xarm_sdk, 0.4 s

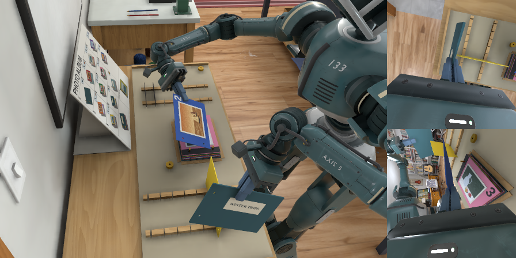R 468 -189 142, -25 90 -36, 44 -23 -87, 1. L 447 283 235, 39 9 -92, -9 -99 -14, 3. Base. Camera 698 691 884, -21 -69 -70, -97 25 5
right.set_servo_cartesian([468.4, -188.9, 141.9, -112.8, -20.0, 23.9])
right.set_gripper_position(9)
left.set_servo_cartesian([446.9, 282.7, 235.1, -171.6, -21.8, -8.3])
left.set_gripper_position(26)
base.move(0.0, 0.0, 0.0)

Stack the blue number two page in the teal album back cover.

right.set_servo_cartesian([445.5, -212.3, 121.7, -104.6, 3.2, 19.8])
right.set_gripper_position(0)
left.set_servo_cartesian([446.8, 282.7, 235.4, -171.6, -21.9, -8.3])
left.set_gripper_position(4)
